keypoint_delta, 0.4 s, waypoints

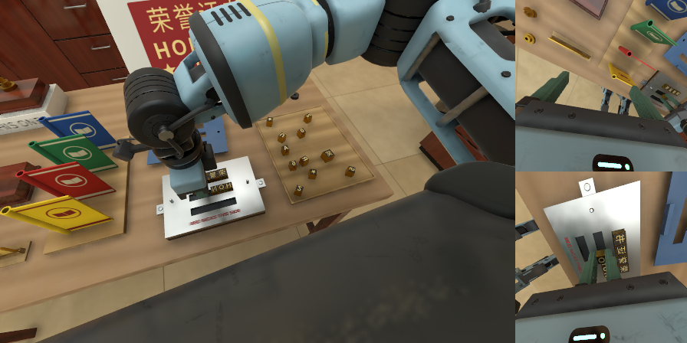R -117 370 190, 0 100 1, -28 -1 96, 15. L -437 193 105, 0 100 0, 85 0 53, 110. Base. Head -20 58. Camera 426, 0 85 53, 100 0 0

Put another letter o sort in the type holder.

R500506500498500504501500495 L500500500 E500500
